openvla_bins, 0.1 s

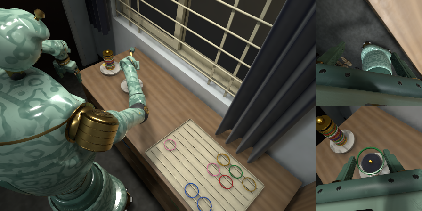R -171 -239 1204, -9 -15 98, 100 -4 9, 67. L -509 -159 1138, -5 62 79, 96 23 -13, 110. Base. Camera 980, 5 -62 -78

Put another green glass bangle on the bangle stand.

128 131 132 128 128 128 148 128 128 128 128 128 128 255 128 128 128
